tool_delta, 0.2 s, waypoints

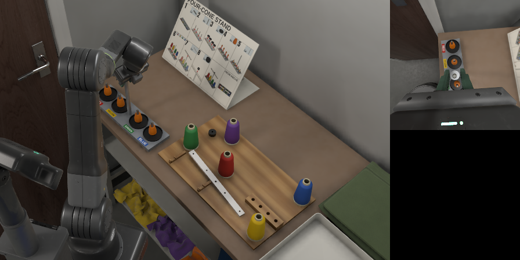R -224 1279 1313, -28 89 36, 76 -2 65, 25. Base. Camera 1469, 1 76 65, 100 -1 0

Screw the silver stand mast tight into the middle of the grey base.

R504500492504485490500 B500500500
